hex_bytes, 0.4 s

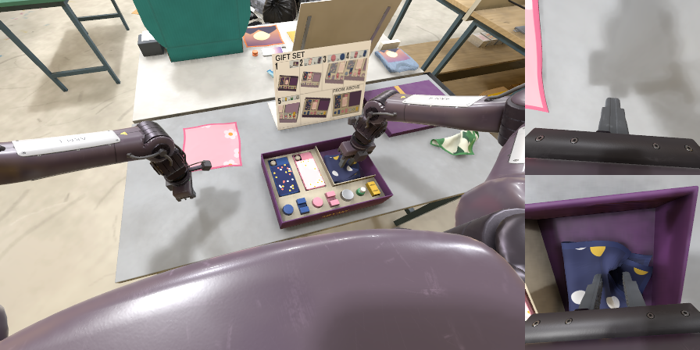R 334 661 431, -1 100 -1, 97 1 24, 30. L -248 639 286, 0 100 -1, 24 0 -97, 0. Base. Head -14 60. Camera 692, 0 87 50, 100 0 0

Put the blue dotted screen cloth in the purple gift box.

7FE8527FB7F57FC801A2F800800800800800800FFD800800800800800
